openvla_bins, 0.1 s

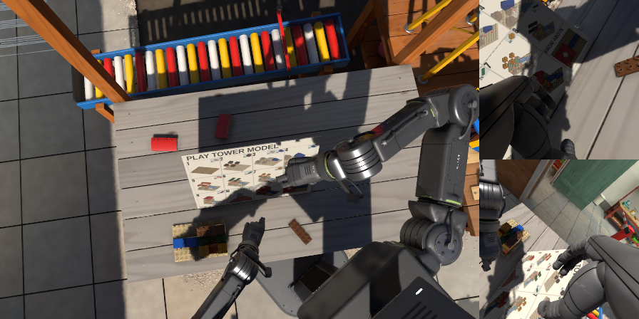R 140 53 789, -1 17 99, -99 13 -4, 42, tips 13 12 104, 20 67 106, 6 66 105, -8 34 55, -18 33 50. L 59 246 1066, 2 15 99, -35 93 -13, 28, tips 13 -11 91, 13 -67 92, 5 -37 62, -9 -34 55, -18 -33 50. Base. Camera 1933, 1 -17 -98

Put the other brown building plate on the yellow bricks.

128 128 128 128 128 128 133 128 128 128 128 128 128 128 128 128 128 128 128 128 128 128 145 129 133 127 130 142 86 128 128 128 128 128 128 128 128 128 128 128 128 128 128 128 128 128 128
